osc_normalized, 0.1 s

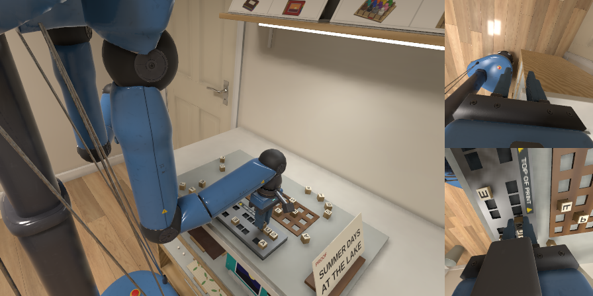R 390 -282 902, 0 0 -100, 100 -1 0, 19. L 249 459 919, 0 0 -100, 100 0 0, 34. Base. Camera -104 -613 1502, 59 63 -51, 75 -66 4

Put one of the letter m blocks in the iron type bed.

[-0.003, -0.001, -0.018, 0.000, 0.000, 0.000, 1.00, 0.000, 0.000, 0.000, 0.000, 0.000, 0.000, 0.28, 0.000, 0.000, 0.000]
